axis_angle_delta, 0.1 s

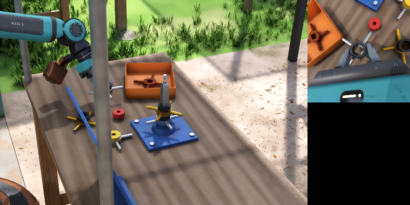R 568 -43 63, 38 -39 -84, -71 -70 0, 48. Camera 103 -1528 951, 34 78 -52, 92 -40 1

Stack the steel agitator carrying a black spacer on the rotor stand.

position: 1.9 -4.0 5.3; rotation: -0.11 -0.99 -0.10 0.4; gripper: 3.5
